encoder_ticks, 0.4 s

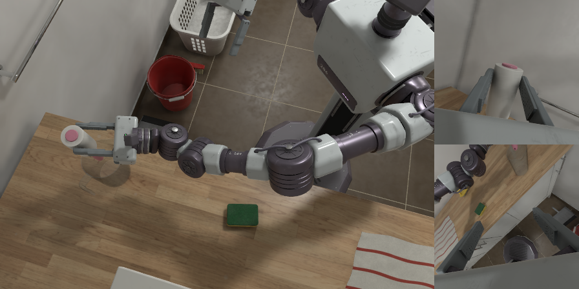R joints 16 136 11 144 -25 16 -16, 394 -215 341, 58 36 -73, 28 -93 -24, 104. L joints 97 -2 -124 56 24 -37 -63, 819 -133 345, 87 -43 24, -46 -88 10, 51. Torso joints 751. Camera 669 299 1095, -16 -32 -93, -88 48 -1
2233,3599,2175,3689,1768,2234,1862,104,3157,2030,636,2687,2326,1623,1328,51,751

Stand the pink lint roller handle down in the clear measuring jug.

2234,3599,2175,3690,1768,2234,1863,104,3042,2009,629,2610,2419,1648,1262,41,751
